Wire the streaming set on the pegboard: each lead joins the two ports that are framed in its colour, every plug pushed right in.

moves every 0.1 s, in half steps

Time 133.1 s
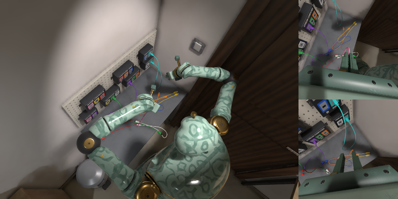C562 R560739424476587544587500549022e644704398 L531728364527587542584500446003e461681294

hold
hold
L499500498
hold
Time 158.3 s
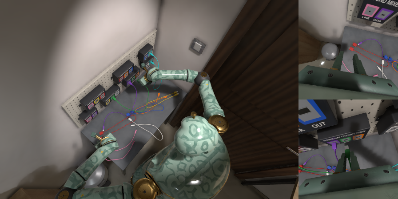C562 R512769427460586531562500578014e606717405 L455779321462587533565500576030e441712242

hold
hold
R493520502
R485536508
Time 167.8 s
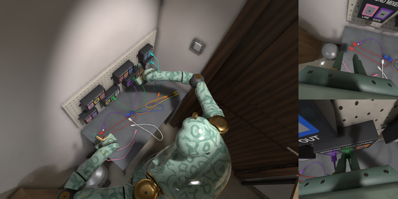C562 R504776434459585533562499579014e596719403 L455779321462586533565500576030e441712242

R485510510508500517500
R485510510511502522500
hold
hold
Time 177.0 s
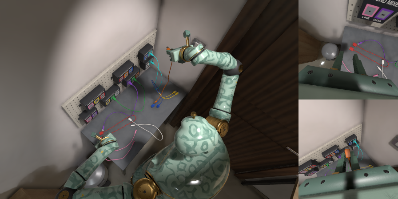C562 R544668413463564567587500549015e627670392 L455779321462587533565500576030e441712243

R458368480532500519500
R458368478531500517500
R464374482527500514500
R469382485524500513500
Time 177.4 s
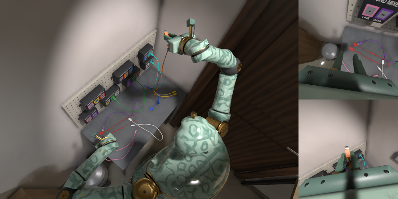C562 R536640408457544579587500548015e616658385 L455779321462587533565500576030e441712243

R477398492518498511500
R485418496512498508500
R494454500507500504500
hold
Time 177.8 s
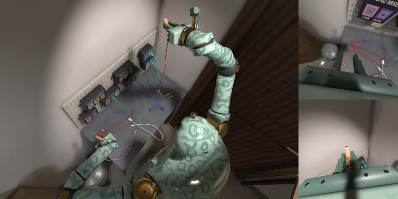C562 R533625407455536581587500549015e609653380 L455779321462587533565500576030e441712243

R502498501
R502500501
hold
hold
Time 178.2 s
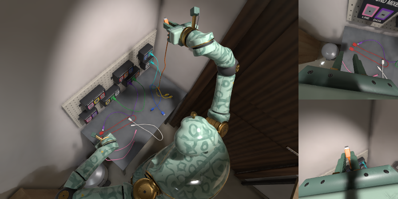C562 R533625408454536581587500549015e609653380 L455779321462587533565500576030e441712242

R500500500
hold
hold
hold
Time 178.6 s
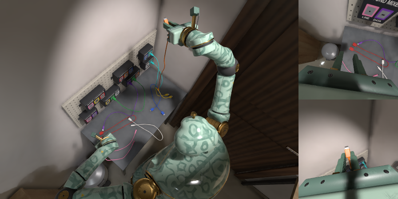C562 R533625408454536581587500549015e609653380 L455779321462587533565500576030e441712242

hold
hold
hold
hold
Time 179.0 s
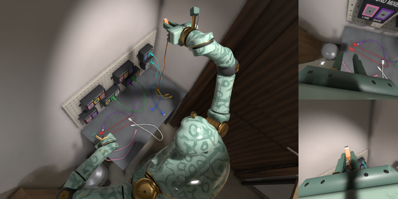C562 R533625408454536581587500549015e609653380 L455779321462587533565500576030e441712242

hold
hold
hold
hold
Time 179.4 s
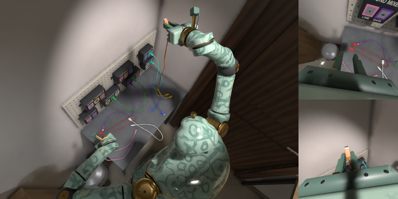C562 R533625408454536581587500549015e609653380 L455779321462587533565500576030e441712242

hold
R509516505498500499500
R518534511496500499500
R524542517495500496500
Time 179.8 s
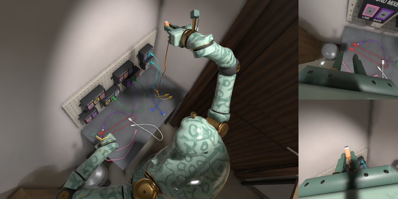C562 R535630409455538581587500549015e612655382 L455779321462587533565500576030e441712242

R528544520493500496500
R531544523493500496500
R535540524495500496500
R537534525495500496500
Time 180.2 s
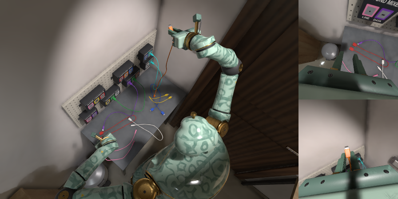C562 R542640415456542579587500549015e620660387 L455779321462587533565500576030e441712242

R537530525493500496500
R532524521
R524518517496500499500
R514510508
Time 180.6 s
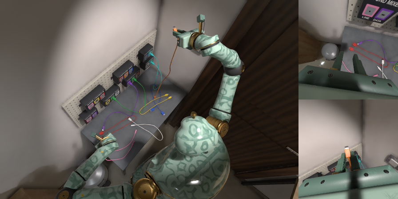C562 R548645419456546577587500549015e626665390 L455779321462587533565500576030e441712242

R506502502
hold
hold
hold
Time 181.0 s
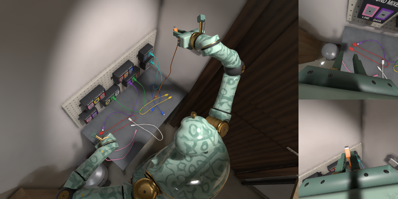C562 R549645419456546577587500549015e627666390 L455779321462587533565500576030e441712242

hold
hold
hold
hold
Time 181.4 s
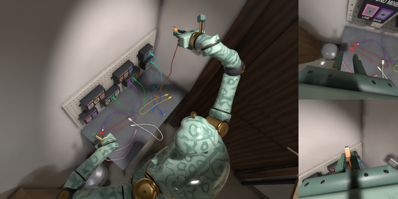C562 R549645419456546577587500549015e627666390 L455779321462587533565500576030e441712242

hold
hold
hold
hold
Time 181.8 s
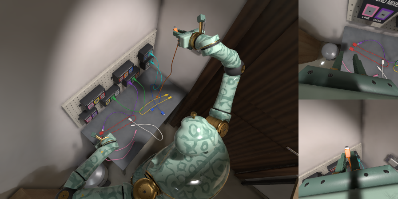C562 R549645419456546577587500549015e627666390 L455779321462587533565500576030e441712242

hold
hold
hold
hold
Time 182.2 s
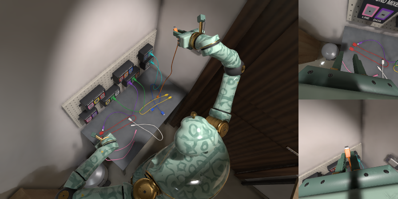C562 R549645419456546577587500549015e627666390 L455779321462587533565500576030e441712242

hold
hold
hold
hold
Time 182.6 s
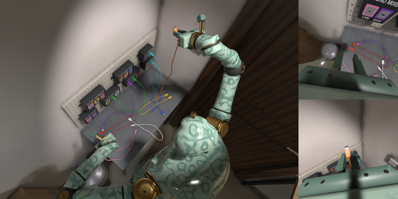C562 R549645419456546577587500549015e627666390 L455779321462587533565500576030e441712242

hold
hold
hold
hold
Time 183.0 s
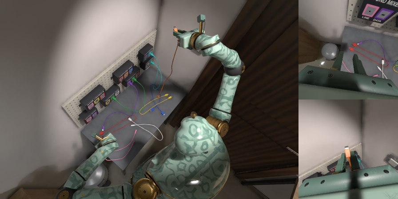C562 R549645419456546577587500549015e627666390 L455779321462587533565500576030e441712242

hold
hold
hold
hold
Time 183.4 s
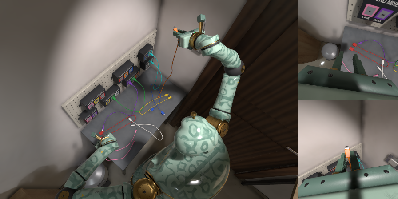C562 R549645419456546577587500549015e627666390 L455779321462587533565500576030e441712242

hold
hold
hold
hold
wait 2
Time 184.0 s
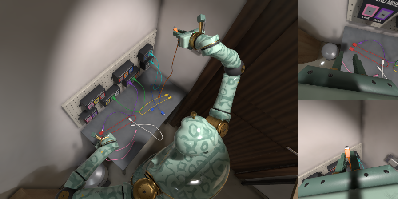C562 R549645419456546577587500549015e627666390 L455779321462587533565500576030e441712242

R498502493
R481516462497500497500
R464530426493498496500
R454538402491496494500
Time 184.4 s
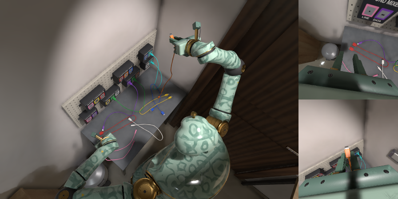C562 R545648411456548576587500550015e625663388 L455779321462587533565500576030e441712242

R450542395491496494500
R447548397489494493500
R449556407486494492500e454470477
R454576448480496488500e456496501
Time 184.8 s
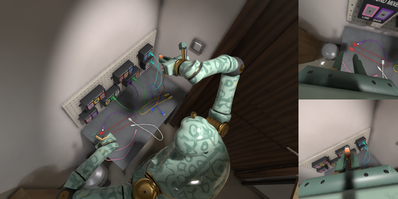C562 R532661387457558569585500553015e616654382 L455779321462587533565500576030e441712242

R462596496476496487500e464524525
R475604539475496487500
R486602567477496485500
R490596574479498486500
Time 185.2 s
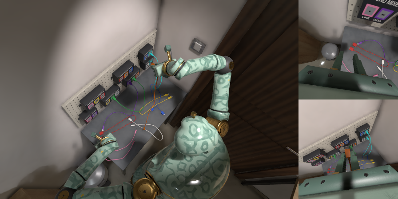C562 R527684397463574557583500555015e611663390 L455779321462587533565500576030e441712242

R490594574481498486500
R488594573482498489500
R490594576484500489500
R492592576488498492500
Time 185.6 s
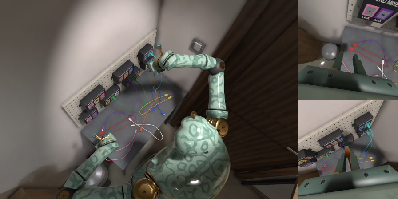C562 R524705414470584546583500556015e609678398 L455779321462587533565500576030e441712242

R492592575489498493500
R502596569493498496500
R513598559496496499500
R535600545500494500500
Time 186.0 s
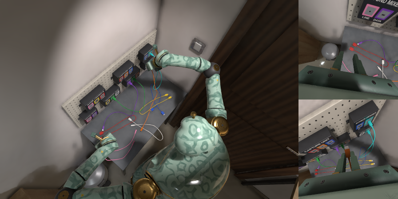C562 R525727428471587540581500558015e611693403 L455779321462587533565500576030e441712242

R555602527502494501500
R564600515500492500500
R568600510500492500500
R566598508500492500500
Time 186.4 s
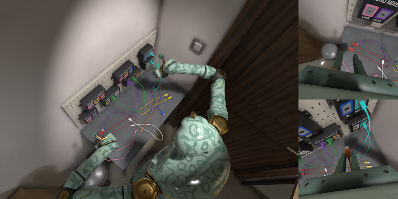C562 R540750431469586539578500563015e626706404 L455779321462587533565500576030e441712242

R555598505500490500500
R504588499500482500500
R447570496500476500500
R410544502500478500500
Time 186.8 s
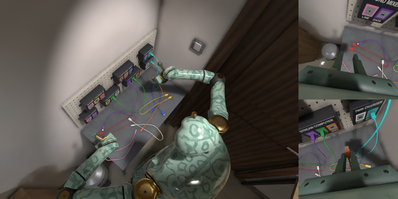C562 R537768432464587534568500573015e630716403 L455779321462587533565500576030e441712242

R397516511500482500500
R410502519500488500500
R432498523501494502500
R460496516
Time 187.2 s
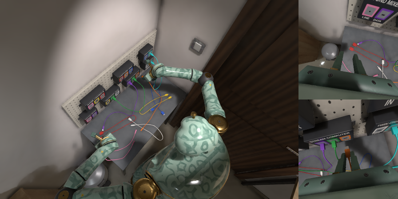C562 R519770436461587531562500578015e613718405 L455779321462587533565500576030e441712243

R486494506
hold
hold
hold
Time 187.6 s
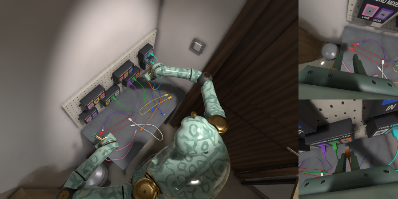C562 R519769436460586531562500578015e611719405 L455779321462587533565500576030e441712242

hold
hold
hold
hold
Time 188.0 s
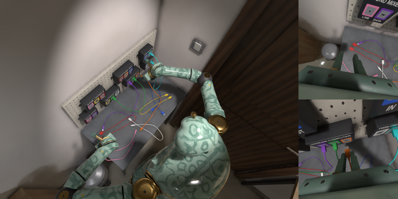C562 R519769436460586531562500578015e611718405 L455779321462587533565500576030e441712242

hold
hold
hold
R495518505
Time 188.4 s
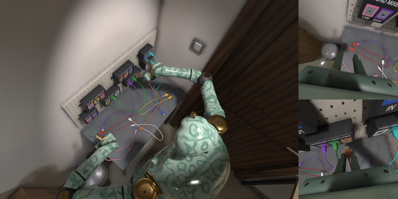C562 R518769437460586531562500578015e611718405 L455779321462587533565500576030e441712242

R489536511
R486534515
R486518513
R487506509
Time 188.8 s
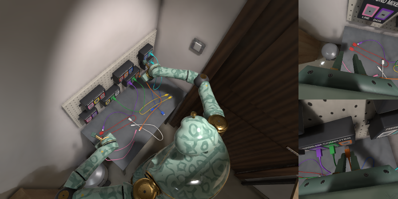C562 R515776439461586531562500578015e607722404 L455779321462587533565500576030e441712242

R489500509
R492498508
R492498506
R493498504
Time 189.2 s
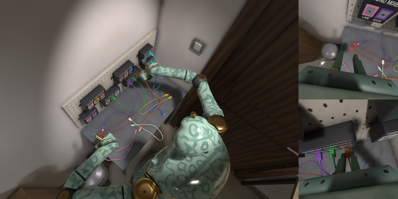C562 R513776441461586531562500578015e604722404 L455779321462587533565500576030e441712242

R495500505
R492500506
R490500508
R489500509
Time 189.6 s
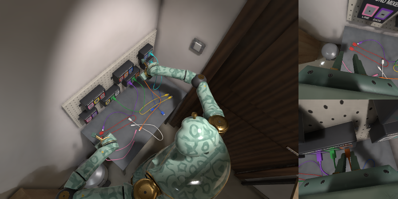C562 R513776442461587531562500578015e603722404 L455779321462587533565500576030e441712243

R489500509
R489500509
hold
hold
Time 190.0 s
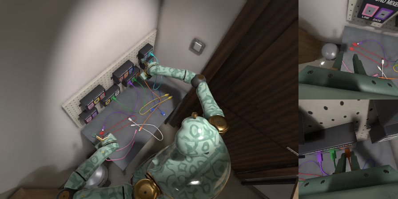C562 R513776442461587531562500578015e602722404 L455779321462587533565500576030e441712243

R487502511505500505500
R487502511508500508500
R487502509508500510500
R490502508506500510500
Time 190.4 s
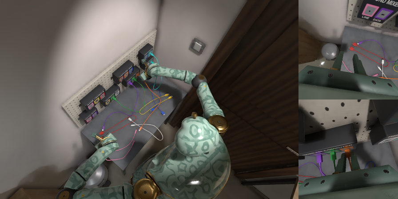C562 R512776442458584534562499579015e603723404 L455779321462587533565500576030e441712242

R490502508503500505500
R490500508499500502500
hold
hold
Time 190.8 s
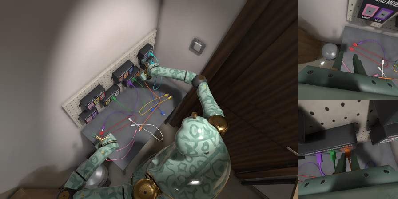C562 R512776442458584533562500579014e603723404 L455779321462587533565500576030e441712242

R487500509500502500500
R485500510499502498500
R482500512498500499500
R482502514501500504500
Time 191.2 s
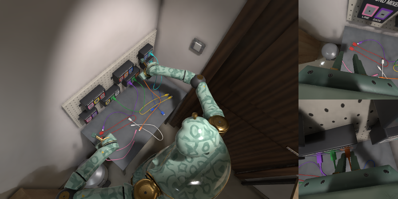C562 R512776442461587531562500578015e601722403 L455779321462586533565500576030e441712243

R482504514506500508500
R482504514508500510500
hold
R482502514501498502500
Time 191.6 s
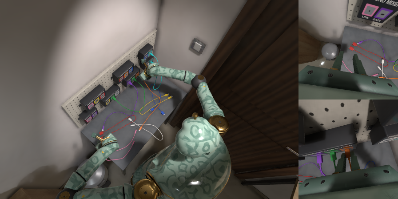C562 R512776442459585533563500578014e602723403 L456779321462586533565500576030e441712243

hold
R482502514
R482502514503500505500
hold
R482502512
R490502508
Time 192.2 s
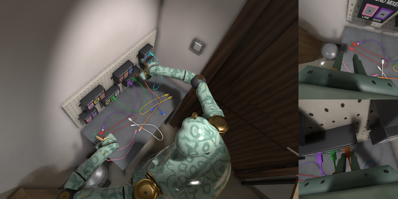C562 R512776442460586532562500578014e601723403 L455779321462587533565500576030e441712242

R498500501503500505510
hold
hold
hold
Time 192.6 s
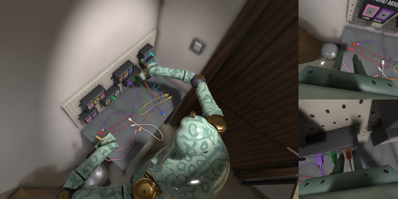C562 R511776443459585533562500578024e602723404 L454779321462587533565500576030e441712242

R505494495
R513478489
R524460480
R542456460499494498500e548470507
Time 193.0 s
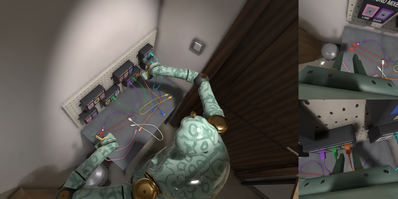C562 R515770439458585533562500579024e607721404 L455779321462587533565500576030e441712242

R554466438496488493500
R555480413497470495500
R545498394499452498500
R531514388499440498500
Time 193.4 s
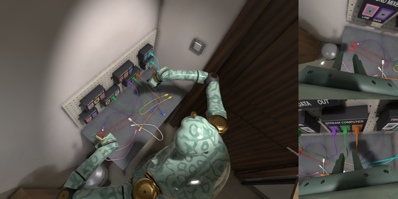C562 R526767420454586520539499592024e621718404 L455779321462587533565500576030e441712242

R515528390498436499500
R504538395498434499500
R498542402498434499500
R495546405498432499500
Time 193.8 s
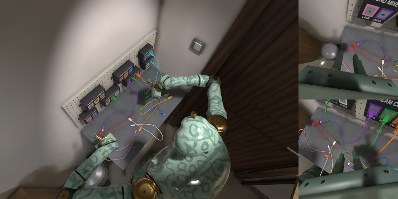C562 R526775398450587495490500600024e626722403 L455779321462587533565500576030e441712242

R492548409500434500500
R491552412500436500500
R491554412500434500500e457528499
R488558414500434500500
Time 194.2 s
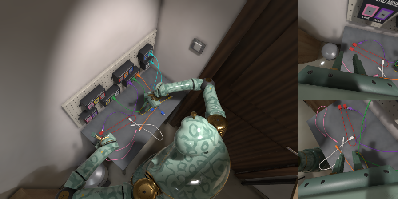C562 R524787378458587472444500583024e619729403 L455779321462587533565500576030e441712243

R488562416500436500500
R488570416500440500500
R488572424500448500500
R491568444500464500500
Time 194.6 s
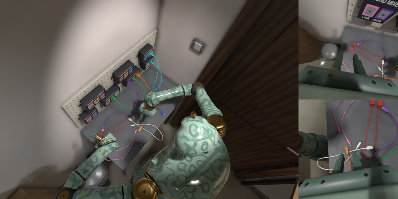C562 R521803361474587457415500553024e606739399 L455779321462587533565500576030e441712243

R494558463500478500500
R498534483500490500500
R502512494
R500500500
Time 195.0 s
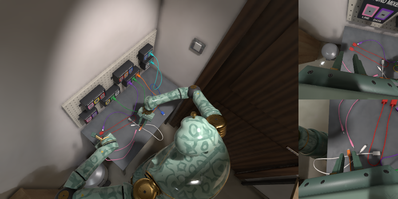C562 R521809358477587456411500546024e602744397 L455779321462587533565500576030e441712243

hold
hold
hold
R499524496500502500497
R497548489500506500500
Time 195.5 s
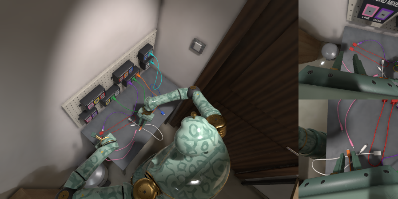C562 R520813357477587456412501548021e601745396 L455779321462587533565500576030e441712242

R497544489500508500500
R498532493502506501500
R499528496501504502500
R501526498
